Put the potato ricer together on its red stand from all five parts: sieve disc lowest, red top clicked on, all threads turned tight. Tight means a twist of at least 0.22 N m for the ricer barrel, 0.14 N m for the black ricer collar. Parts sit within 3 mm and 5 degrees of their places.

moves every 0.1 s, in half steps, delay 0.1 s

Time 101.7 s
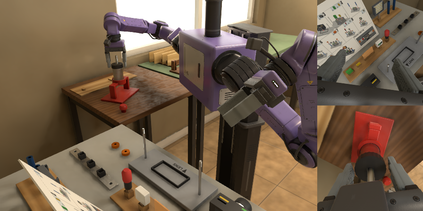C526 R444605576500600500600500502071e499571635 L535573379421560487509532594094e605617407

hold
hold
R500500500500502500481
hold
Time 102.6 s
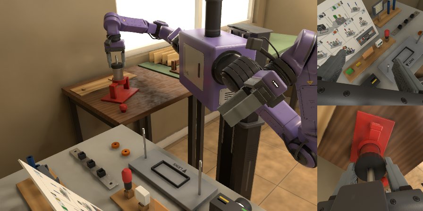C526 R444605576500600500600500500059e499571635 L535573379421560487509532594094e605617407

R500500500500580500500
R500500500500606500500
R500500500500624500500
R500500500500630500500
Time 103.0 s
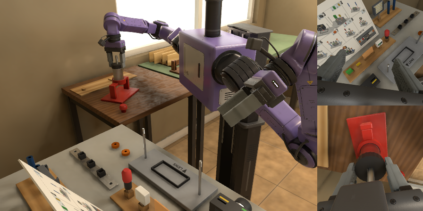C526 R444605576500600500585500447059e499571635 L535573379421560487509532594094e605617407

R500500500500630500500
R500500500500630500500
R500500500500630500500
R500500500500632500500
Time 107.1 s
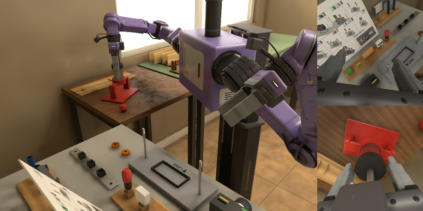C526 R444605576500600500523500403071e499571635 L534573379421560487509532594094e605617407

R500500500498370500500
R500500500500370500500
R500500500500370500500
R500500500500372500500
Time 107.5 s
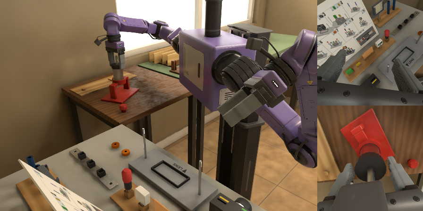C526 R444605576501600500585500448071e499571635 L535573379421560487509532594094e605617407

R500500500500392500500
R500500500500416500500
R500500500500450500500
hold
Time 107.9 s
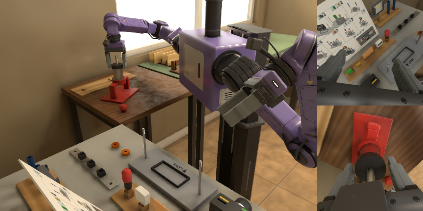C526 R444605576500600500600500497071e499571635 L535573379421560487509532594094e605617407

hold
hold
R500500500500500500481
hold
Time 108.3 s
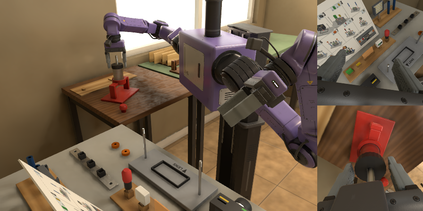C526 R444605576500600500600500503058e499571635 L535573379421560487509532594094e605617407

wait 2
R500500500500504500500
R500500500500522500500
R500500500500548500500
R500500500500582500500
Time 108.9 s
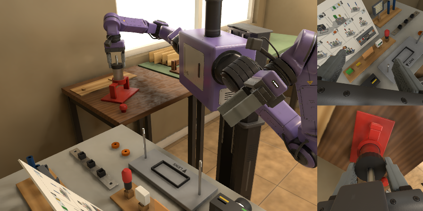C526 R444605576500600500600500497058e499571635 L535573379421560487509532594094e605617407

R500500500500610500500
R500500500500626500500
R500500500500632500500
R500500500500634500500
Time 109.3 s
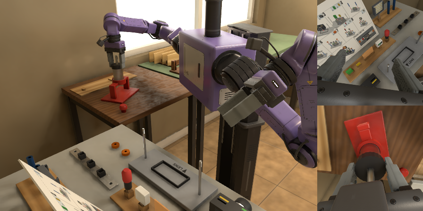C526 R443605576500600500578500438058e499571635 L535573379421560487509532594094e605617407

R500500500500634500500
R500500500500634500500
R500500500500634500500
R500500500502634500500
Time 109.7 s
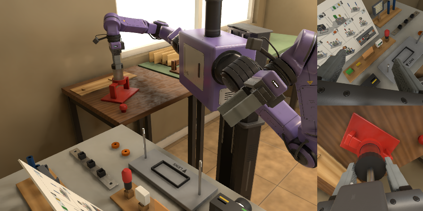C526 R443605576500600500510499400058e499571636 L535573379421560487509532594094e605617407

R500500500502634500500
R500500500500632500500
R500500500500632500500
R500500500500632498500
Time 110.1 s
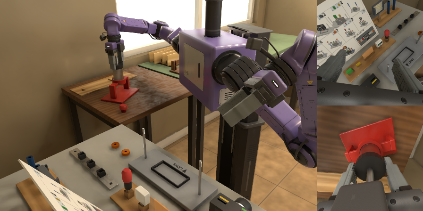C526 R443605576500600499443500418058e499572636 L535573379421560487509532594094e605617407

R500500500500634498500
R500500500500634498500
R500500500500632498500
R500500500500622498500
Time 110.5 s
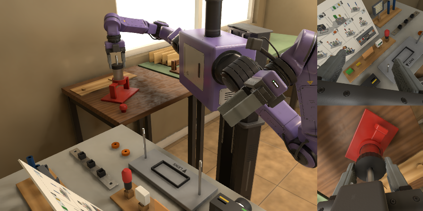C526 R443606576500600500400500493058e499572636 L535573379421560487509532594094e605617407

R500500500500610498500
R500500500500588498500
R500500500500570498500
R500500500500548498500
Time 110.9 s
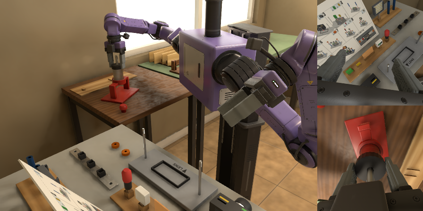C526 R444606576500600500412500548058e499572636 L535573379421560487509532594094e605617407

R500500500500532498500
R500500500500518498500
hold
R500500500500508500504
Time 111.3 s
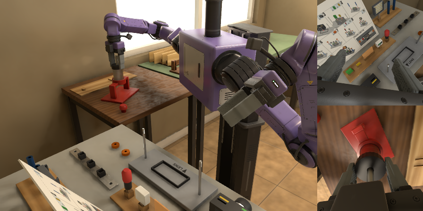C526 R443606576500600500425500566059e499571635 L535573379421560487509532594094e605617407

hold
hold
hold
hold
R500500500500504500518
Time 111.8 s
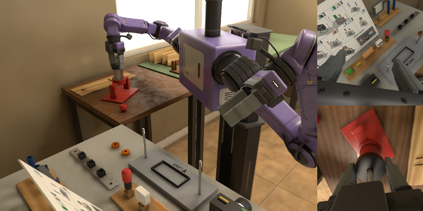C526 R443606576500600500426500567058e499571635 L535573379421560487509532594094e605617407

hold
hold
hold
R500494502
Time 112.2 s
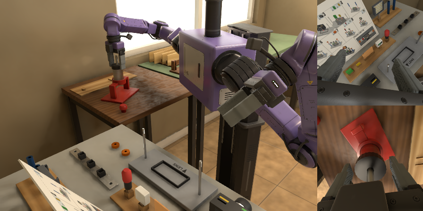C526 R443606576500600500427500568076e499571635 L535573379421560487509532594094e605617407

R502486500
R500470500
R500452500
R500434498500496500500
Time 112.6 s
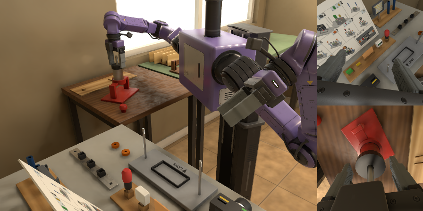C526 R443601576500600500427500568076e498570635 L534573379421560487509532594094e605617407

R502424496500490502500
R503430490500476504500
R505444484501460508500
R506464473503440512500
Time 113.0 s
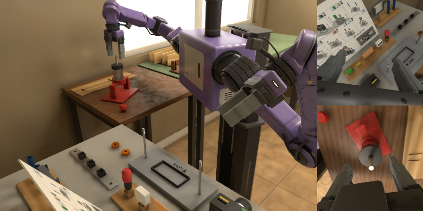C526 R444589575498600500419498559076e497564634 L535573379421560487509532594094e605617407

R506482467505424516500
R507496461507414517500
R509504459509410517500
R511508459509410515500
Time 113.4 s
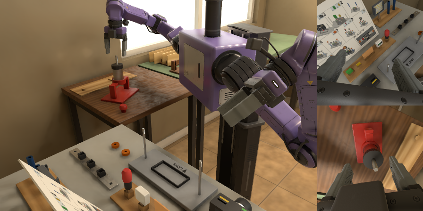C526 R445587568488599501402488515076e496562633 L535573379421560487509532594094e605617407

R511510459511410515500
R511512459513410513497
R511512459513410515500
R511514459515410513500
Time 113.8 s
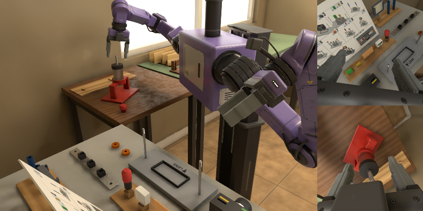C526 R447589561479598499410481460073e496561632 L535573379421560487509532594094e605617407

R511516459515410513500
R511518461517410513496
R511518461517410511500
R511520461517410511500
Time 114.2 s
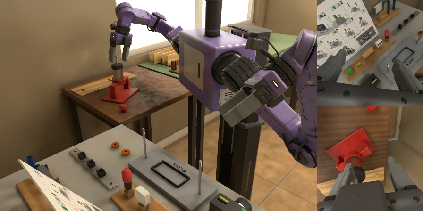C526 R449592554473596496446481418069e495560632 L535573379421560487509532594094e605617407

R511520461519410509500
R511524463519410507496
R511524465521410506500
R513526465521410506500
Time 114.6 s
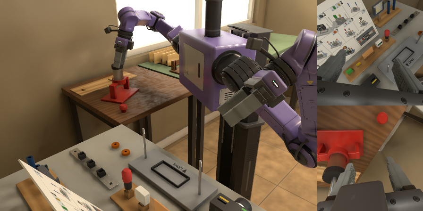C526 R451596548472596492497491400065e493558630 L535573379421560487509532594094e605617407

R511526465523410508500
R511528467523410508495
R512530469523410508500
R512530469523412506500
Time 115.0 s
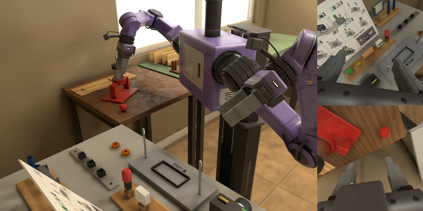C526 R453600542472596491543504410060e491555628 L535573379421560487509532594094e605617407

R512532471523412506500
R510532471523412508496
R510534473525410508500
R508534475527412508500
